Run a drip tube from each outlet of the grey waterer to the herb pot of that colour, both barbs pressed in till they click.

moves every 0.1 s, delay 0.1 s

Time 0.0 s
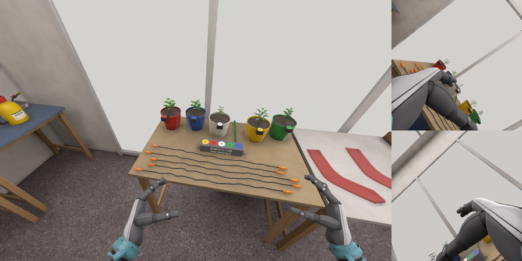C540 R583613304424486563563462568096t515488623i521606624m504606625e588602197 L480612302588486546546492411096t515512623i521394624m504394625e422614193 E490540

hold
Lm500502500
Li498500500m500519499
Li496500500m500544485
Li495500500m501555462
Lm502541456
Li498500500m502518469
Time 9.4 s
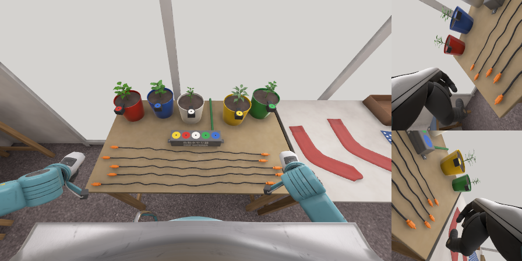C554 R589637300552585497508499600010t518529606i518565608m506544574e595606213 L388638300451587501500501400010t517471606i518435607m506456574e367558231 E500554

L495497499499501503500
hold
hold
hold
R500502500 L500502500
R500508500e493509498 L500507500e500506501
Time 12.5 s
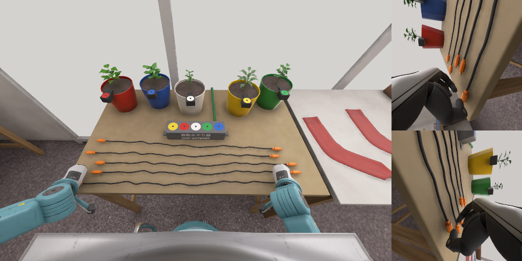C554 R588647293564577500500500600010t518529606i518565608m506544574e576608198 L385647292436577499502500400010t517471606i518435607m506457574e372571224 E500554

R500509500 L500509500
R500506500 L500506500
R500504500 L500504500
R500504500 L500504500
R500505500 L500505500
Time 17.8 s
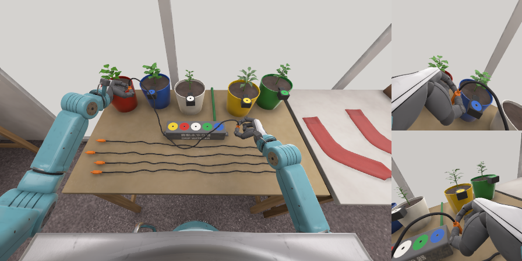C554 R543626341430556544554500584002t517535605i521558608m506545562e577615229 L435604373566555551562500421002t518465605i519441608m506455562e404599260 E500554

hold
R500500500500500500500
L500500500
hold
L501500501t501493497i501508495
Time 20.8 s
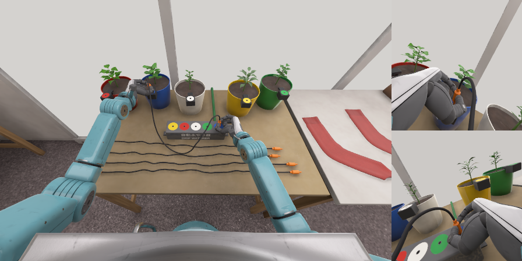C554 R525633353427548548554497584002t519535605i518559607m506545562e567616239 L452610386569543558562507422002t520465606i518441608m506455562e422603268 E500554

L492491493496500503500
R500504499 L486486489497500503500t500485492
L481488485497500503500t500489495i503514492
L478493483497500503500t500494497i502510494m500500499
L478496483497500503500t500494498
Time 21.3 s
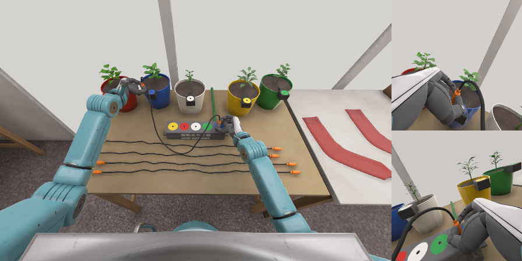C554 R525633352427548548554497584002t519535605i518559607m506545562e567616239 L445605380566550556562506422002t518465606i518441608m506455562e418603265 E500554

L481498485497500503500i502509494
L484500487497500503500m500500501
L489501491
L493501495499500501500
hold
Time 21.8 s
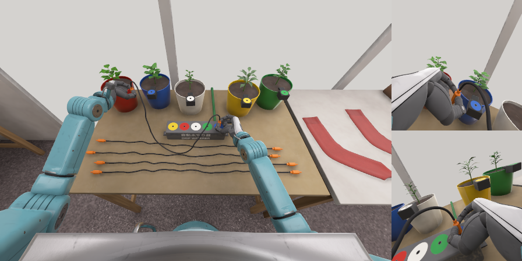C554 R525633353427548548554497584002t519535605i518559607m506545562e567616239 L436605374564555554562506422003t518466606i518441608m506455562e409603260 E500554

L499500500
L500500500
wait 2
L503501503500501499500
Rt500515492i504483489 L508501507500502498500
L515501513501504495500
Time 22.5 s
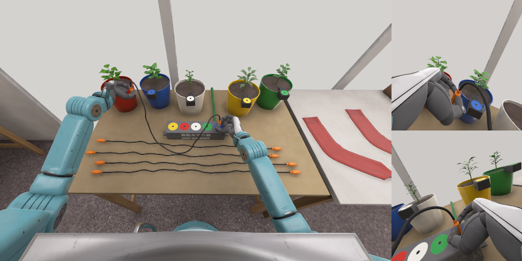C554 R525633353427548548554497584002t519535605i518559607m506545562e567616239 L437605374564555553561505421003t518466606i518441608m506455563e409602260 E500554

L521501518502507493500
L524503520502507493500
L523503520502506494500t501492497i502510494
L520505516502505496500i502509494
L516506512501503497500
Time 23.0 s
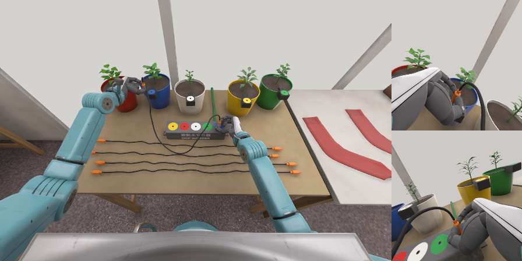C554 R525633352427548548554497584002t519535605i518559607m506545562e567616239 L448606383575546547552501415003t518466606i518441608m506455563e413600268 E500554

L510506508
L505505504
L501506502500500500500
L500506501
L500507500501500500500
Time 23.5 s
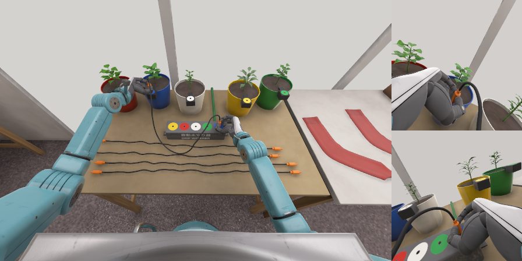C554 R525633353427548548554497584002t519535605i518559607m506545562e567616239 L452609386577544546551501414003t518466606i519441608m506455563e416599271 E500554

L500508500501499501500
L500510499501493502500i502510494
L500511499501486502500t500490496i502511493
L500511499500489501500t500488495i502513492
L500510500499495501500t500486494i502514491
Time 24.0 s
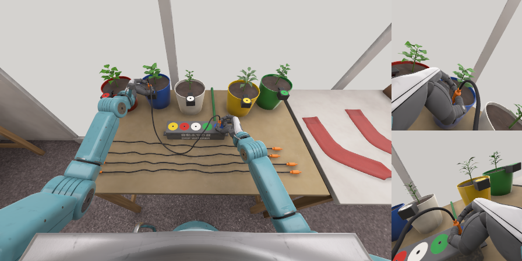C554 R525633353427548548554497584002t519535605i518559607m506545562e567616239 L452610386570543557561505421002t519466606i520442607m506455563e422603269 E500554

L499510500t500485493i502516490
Lt500484493i503517489
Rt499515492
hold
hold
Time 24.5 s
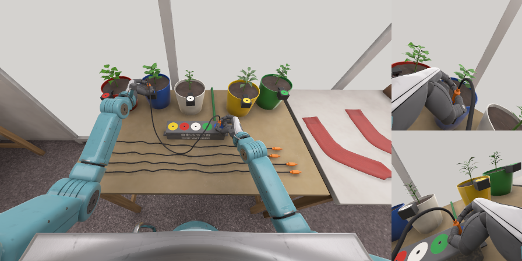C554 R525633353427548548554497584002t519535605i518559607m506545562e567616239 L452610387569543558562506422002t520465605i519441607m506455563e425604268 E500554

L500507499
L499503499
L496497496499500501500
L491491493499500502500
L485487489e483500491
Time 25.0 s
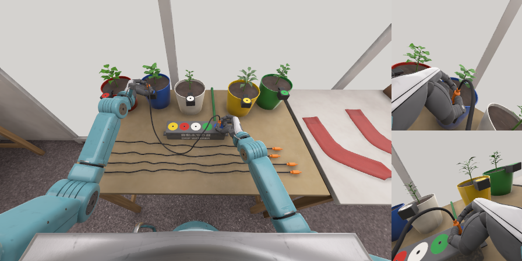C554 R525633352427548548554497584002t519535605i518559607m506545562e567616239 L451609385568545558562505422001t518465605i519441608m506455563e425604268 E500554

L481488485500500501500t501488495i502515491
L479493482500500502500t501493497i502511493m500500499
L479496482500500502500t501495498i501509494
L481499485t501494498
L485500489500500501500i500509495
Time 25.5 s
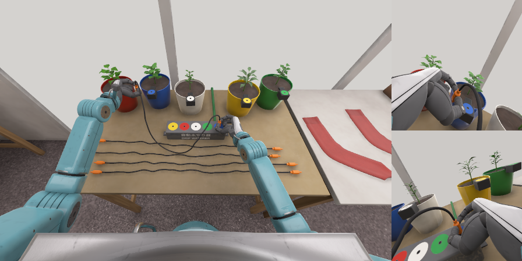C554 R525633352427548548554497584002t519535605i518559607m506545562e567616239 L440605376567547558562507422003t517466606i520442607m506455562e415605261 E500554

L490501493
L494501496500500501500
L498501498
hold
hold
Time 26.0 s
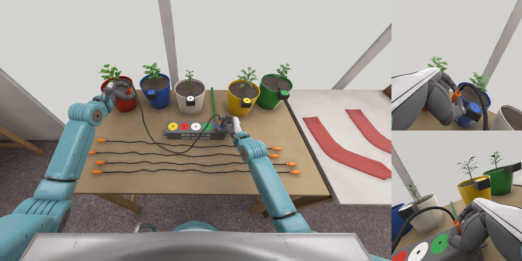C554 R525633352427548548554497584002t519535605i518559607m506545562e567616239 L436605373566548558562508422003t517466606i520442607m506455562e411605257 E500554

hold
L503500503499501499500
L508500507498503499500
L515501513496505498500
L520502518495506496500
L524503520494507496500
L524504519495507496500
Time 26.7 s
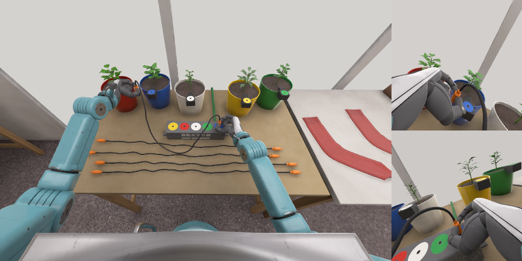C554 R525633352427548548554497584002t519535605i518559607m506545562e567616239 L442605378571548551557502418003t517466606i520442607m506455562e412602263 E500554

L520505516496505497500t502490495i500510494m500500501
L514506513t502491496i500509495
Rt499514493i504482488 L509506508499501499500t502492497i501508496
L505505504
L502505501
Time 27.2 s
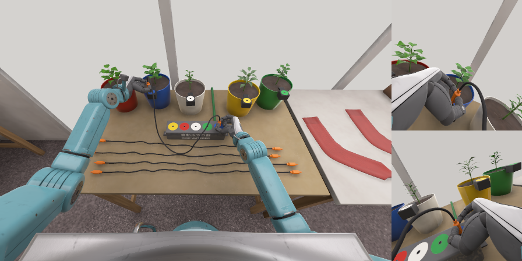C554 R525633352427548548554497584002t519535605i518559607m506545562e567616239 L452608385577547542551495414003t518466606i518442607m506455563e416598273 E500554

L501506501
L500506502
L499505503
hold
L498503500t500490496i502509495
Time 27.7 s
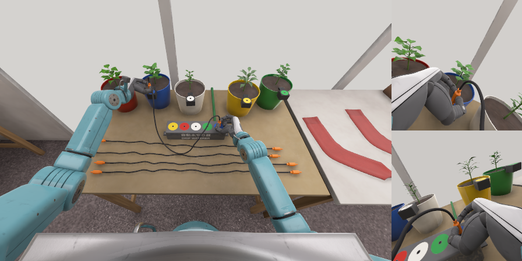C554 R525633353427548548554497584002t518535605i518558607m506545562e567616239 L452610386577547542551495414003t519466606i518442607m506455563e417598273 E500554

L498502498t500488495i502511494
L499502497t500486494i502513492
L501502497t501485493i503514491
L502502498t501484491i502516489
L502501501t501483491i499516489
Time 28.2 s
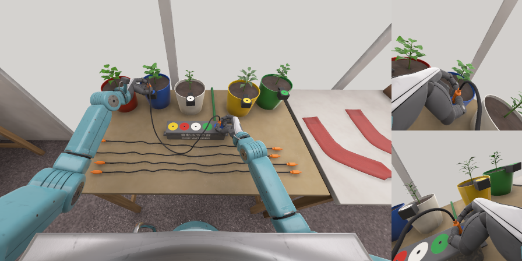C554 R525633353427548548554497584002t518535605i518558607m506545562e567616239 L452611385577547542551494414002t519466606i523443608m506455563e416598272 E500554

L503502502
L503502502
L501502502
L499502502
L498502502
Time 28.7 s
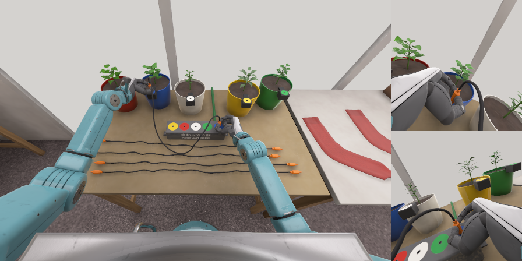C554 R525633352427548548554497584002t518535605i519558607m506545562e567616239 L453610386577547543551495414001t518465605i518442608m506455563e417598273 E500554

L499504500500500501500
L500505499501499501500
L500508498501492501500
L500509498501486502500
L500509499501489502500
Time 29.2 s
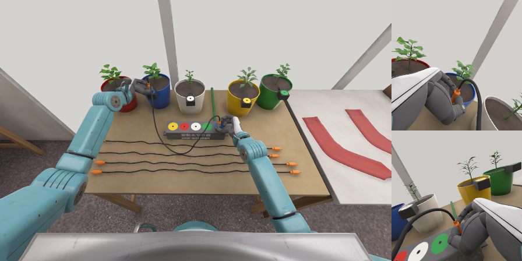C554 R525633353427548548554497584002t518535605i519558607m506545562e567616239 L452611386575547547554497416001t519465605i518442607m506455563e419600272 E500554

hold
L500508500499499500500
hold
L500508500500501501500
L500508501506508505500
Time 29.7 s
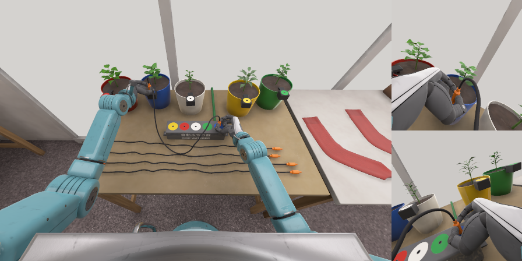C554 R525633353427548548554497584002t518535605i519558607m506545562e567616239 L452611386569547555562499422001t520465605i518442607m506455563e424603270 E500554

L500508502511515508500
L499509502508517506500
L498509501502516502500t499484493
L497510501499514501500
L496509501499514500500
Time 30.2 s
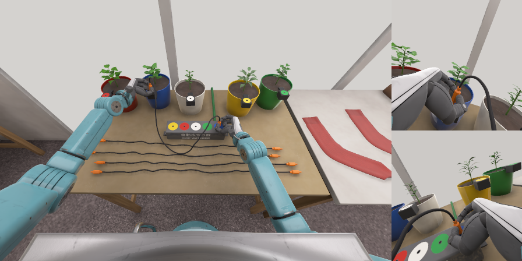C554 R525633353427548548554497584002t518535605i519558607m506545562e567616239 L453612387577547543542513410001t522465605i519443607m506455563e410594274 E500554

L497508501499514500500
L499507501500510500500
hold
hold
Lt496483491
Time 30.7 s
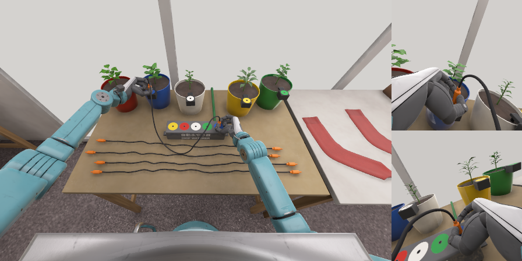C554 R525633353427548548554497584002t518535605i519558607m506545562e567616239 L452612386584547529525513404002t523466606i519443606m506455563e407588279 E500554

hold
L499504500499499501500
L499501500498497501500
L496496497498494501500
L493490494498491501500e481496489
L488486489498489501500e484504482
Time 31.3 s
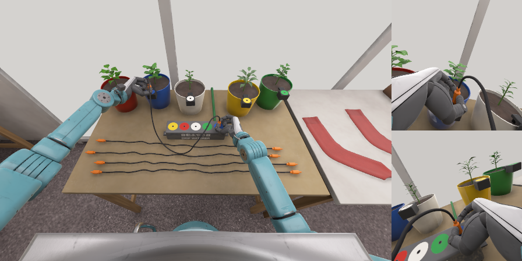C554 R525633352427548548554497584002t518535605i519558607m506545562e567616239 L452611385582549531530512405002t521466606i518443607m506455563e403586277 E500554

L481484485498487501500
L476489482497486502500
L477495482497486502500t501485492i503515489
L480498484498487502500t502484491i504517488
L484499487498489501500
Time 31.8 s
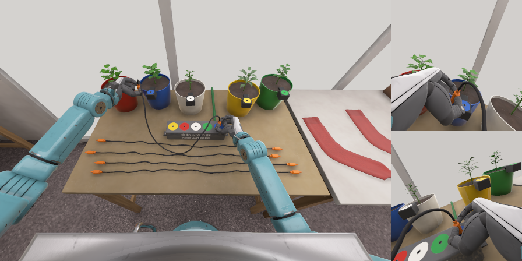C554 R525633352427548548554497584002t518534605i519558607m506545562e567616239 L442606378571553547550509414001t516465606i519442608m506455563e399592265 E500554

L488500491498491501500
L492501494498494501500t503488494i503513491
L496501497499497501500t502492497i502509494m500500499
L499500499500499500500t502493497i502508495
hold
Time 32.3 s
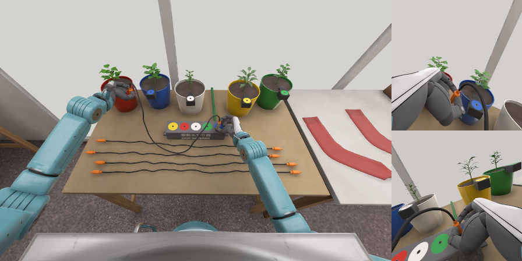C554 R525633352427548548554497584002t518534605i519558607m506545562e567616239 L436606374563555555562507422002t516466606i518443607m506455562e400597260 E500554

hold
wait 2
L501501501
hold
hold
L501501501
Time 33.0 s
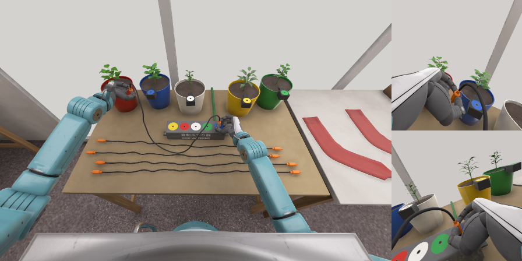C554 R525633352427548548554497584002t518534605i519558607m506545562e567616239 L436606374563555555562507422002t516466606i519442607m506455562e400597259 E500554

L504501503500501499500
L508500506500502497500
L514500512499505494500
L521501517499507492500
L524501520499507492500
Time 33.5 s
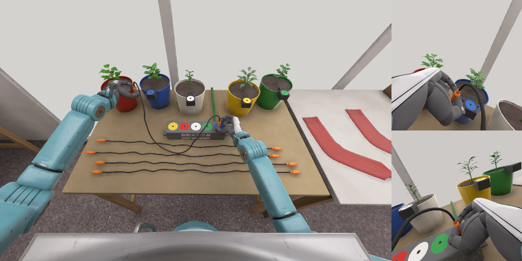C554 R525633352427548548554497584002t518534605i519558607m506545562e567616239 L440606377569552551558503419002t516466606i519442607m506455562e402596262 E500554

L524503519499506492500t503492497i501508496m500500501
L520504516500505494500t503491496i501508495
L515505512500503496500t502492497
L509505507i501508496
L505505504
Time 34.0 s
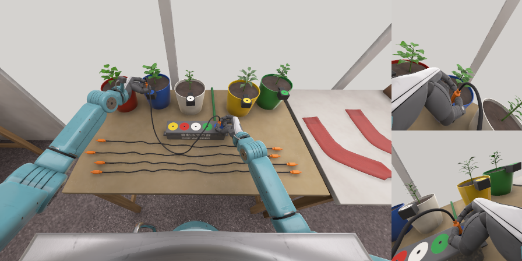C554 R525633352427548548554497584002t518534605i519558607m506545562e567616239 L451607385578544544551496414003t517466606i519442607m506455563e407593272 E500554

L502506502
L501506501
L500506501
L500505502
L499505502t502491496i501508495
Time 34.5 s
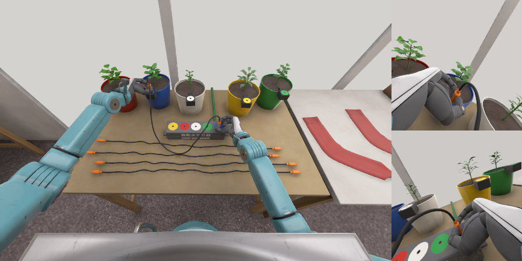C554 R525633352427548548554497584002t518535605i519558607m506545562e567616239 L452610386578543545551497414003t518466606i520442607m506455563e409594273 E500554

L498504500t502489495i501510495
L498504498t501487494i501511494
L499504497t501485493i501513493
L501504497t502484492i503514491
L502504497t502483490i502516489
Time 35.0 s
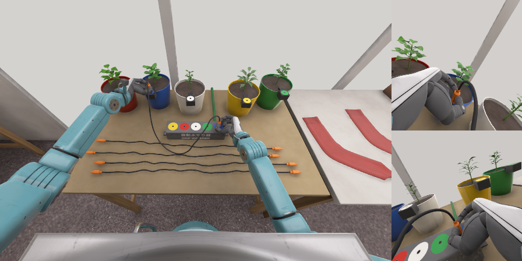C554 R525633352427548548554497584002t518535605i519558607m506545562e567616239 L452610386578543545551497414002t518465606i522443608m506455563e408594273 E500554

L503503499
L503502501t502483491i503516490
L503502502
L502502503
L500502503
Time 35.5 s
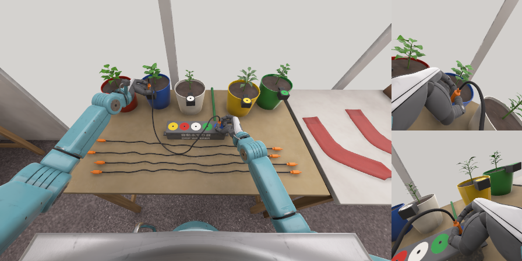C554 R525633352427548548554497584002t518535605i519558607m506545562e567616239 L453610386578544544551497414001t518465606i519443607m506455563e409594273 E500554

L499502503
L499503501
L500505499501499501500
L501507499502493502500
L501509499502487502500
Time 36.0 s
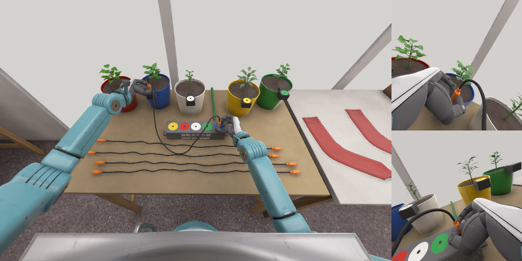C554 R525633353427548548554497584002t518535605i519558607m506545562e567616239 L452611386577544546552498415001t519465606i519443607m506455563e409594273 E500554

L500508500501489501500
L499508500
hold
hold
hold
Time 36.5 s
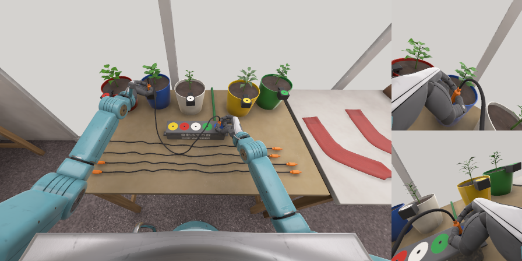C554 R525633353427548548554497584002t518535605i519558607m506545562e567616239 L452611386571544556562501421001t520465606i519443607m506455563e417600270 E500554

hold
Le506504498
Le515508497
Le522510496
Le526509496
Le527508497
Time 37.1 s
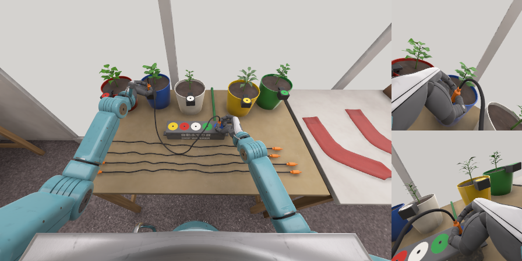C554 R525633353427548548554497584002t518535605i519558607m506545562e567616239 L452611386571544556562501421001t520465606i519443607m506455563e422603269 E500554

L501507501503505502500
L501508502507513505500
L499508502506518505500
L498509501502519503500
L497510501499518501500e477477516
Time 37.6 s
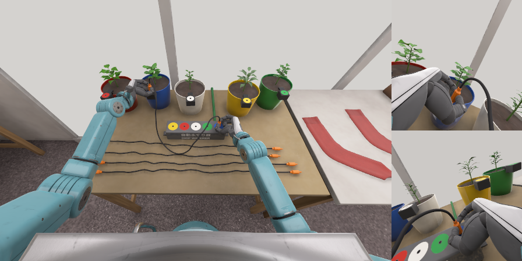C554 R525633353427548548554497584002t518535605i519558607m506545562e567616239 L452611386577543548549510413001t521465606i519443607m506455563e418600271 E500554

L497510501499518500500
L499507501500514500500
L500507500500507500500
L501507500
hold
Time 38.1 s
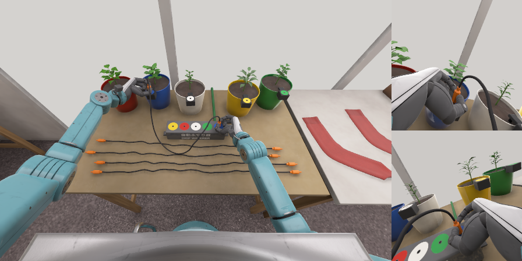C554 R525633353427548548554497584002t518535605i519558607m506545562e567616239 L452612386586544528526510404001t522465606i519443606m506455563e412592278 E500554

Rt501514494i504483487
L500505500499499500500
L500501500499497500500t497483491i503515492
L497496497499494501500
L493490493499490501500
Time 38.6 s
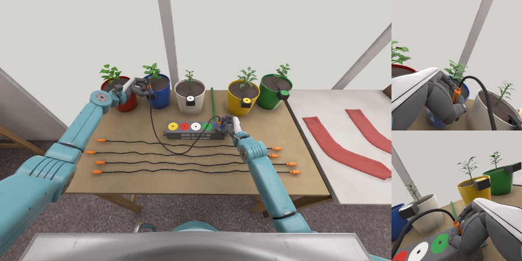C554 R525633353427548548554497584002t518534605i518558607m506545562e567616239 L452612386585544529527510404001t522465606i519443606m506455563e412592277 E500554

L487486489500488500500
L481484485500487500500t501483490i504516489
L477489481499487501500
L477495482499487501500t502485492
L480498484499488501500t502484491
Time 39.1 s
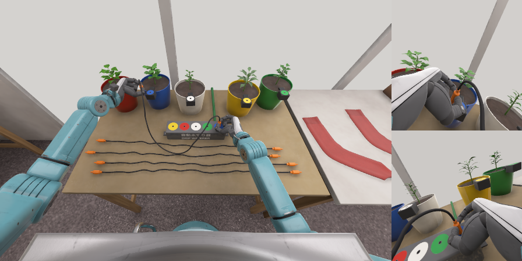C554 R525633353427548548554497584002t518534605i518558607m506545562e567616239 L444606380576546545547509412001t517465606i518442608m506455563e405596266 E500554

L484500487499489501500
L489501491500491501500
L493501495500494500500t502486492i503514491
L496500498500497500500t502490495i502511494m500500499
Lt501493497i501508496
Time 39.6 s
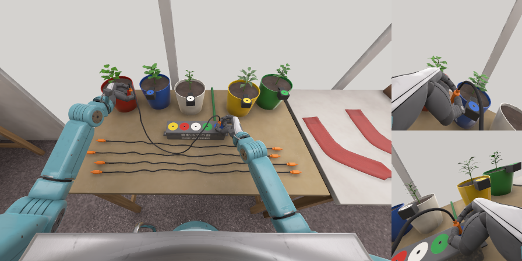C554 R525633352427548548554497584002t518534605i518558607m506545562e567616239 L436606374567547558561509422001t517465606i518442608m506455563e408603257 E500554

hold
hold
L504500503499501500500m500500501
L509500506498503499500
L516500512497505498500
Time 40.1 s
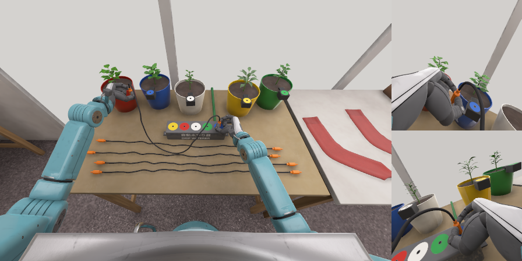C554 R525633352427548548554497584002t518534605i518558607m506545562e567616239 L436606374566548558562509422002t516466606i518442608m506455562e409603257 E500554

L520500517497506497500
L523501520497507497500
L524502519497507498500
L520504516497505498500t502491496i502508495
L515505512498503499500
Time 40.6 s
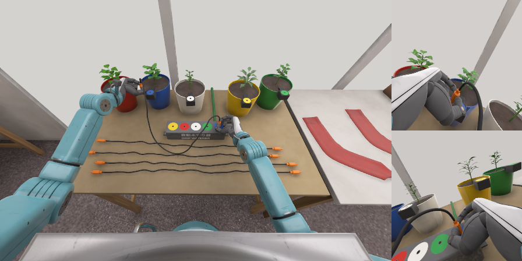C554 R525633352427548548554497584002t518534605i518558607m506545562e567616239 L447606382574547547553502415002t516466606i518442608m506455563e411599268 E500554

L509505507t502492496
L505505503i501507496
L502505502
L500506501
L500505502
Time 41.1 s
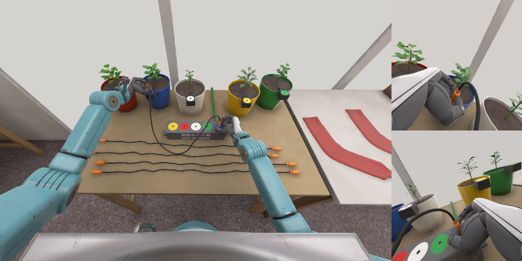C554 R525633352427548548554497584002t518534605i518558607m506545562e567616239 L451609385576548544550500414002t517466606i519442607m506455563e414598272 E500554

L500505502
L499504501
L497503500t501491496i501508496
L498503498t501489495i502509495
L499503497t501487494i502511494
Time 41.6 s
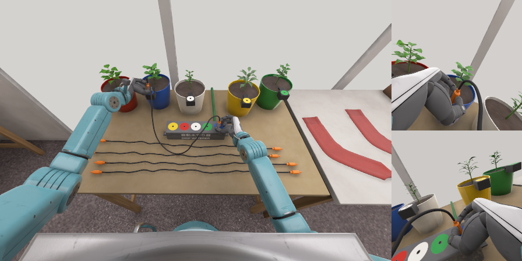C554 R525633353427548548554497584002t518534605i518558607m506545562e567616239 L451610386576547544551500414002t518466606i518442607m506455563e414597272 E500554

L501503497t501485493i502513493
L502501499t501484492i503514492
L503501500t502483490i502516490
L502500502
L502501503t503483491
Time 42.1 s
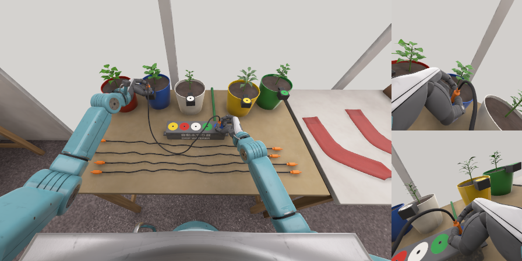C554 R525633353427548548554497584002t518534605i518558607m506545562e567616239 L451610385576548544551500414001t518465606i520443607m506455563e414598271 E500554

L501501503t502485493i502514492
L500501503t502488495i502512493
L498501503t502486494i502513492
L498503501t502485492i503515490
L499505499501499500500t502484491
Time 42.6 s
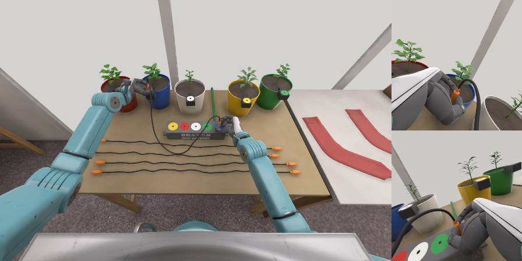C554 R525633353427548548554497584002t518534605i518558607m506545562e567616239 L452610386576548544551500414001t518465605i518442607m506455563e415598272 E500554

L501506498502492501500i503516490
L501508499502486502500t501484492
L500508499501489501500
hold
hold
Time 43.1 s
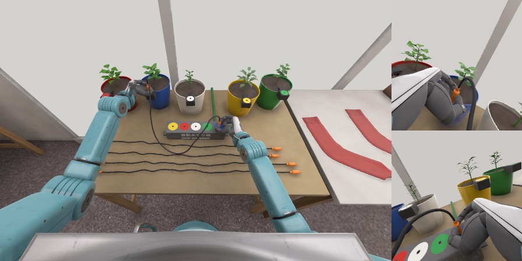C554 R525633353427548548554497584002t518534605i518558607m506545562e566616239 L451611386569547556562503421001t519464604i520442607m506455563e422603269 E500554

hold
hold
L500507501503508503500
L501508502506516505500
L499508501504518504500
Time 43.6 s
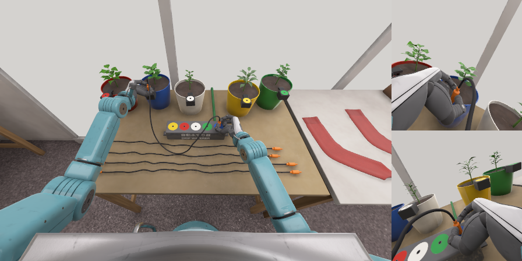C554 R525633353427548548554497584002t518534605i518558607m506545562e566616239 L451611386570547554559506419001t519464604i520442607m506455563e420602269 E500554

L498508501501516501500
L497509501499515500500
L496509501499514500500t499485494
L497508500499514501500
L499506500500510500500
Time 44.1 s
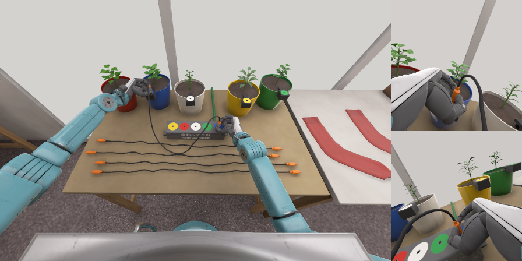C554 R525633353427548548554497584002t518534605i518558607m506545562e567616239 L451612386581547534533511406001t521464604i520443607m506455563e404588277 E500554

hold
hold
hold
R500506500501493499500t501516493i504482486 L499509501503493502500t499483492i503517489
R500508500502487498500i505481485 L499512502507487504500t499482491i503518488
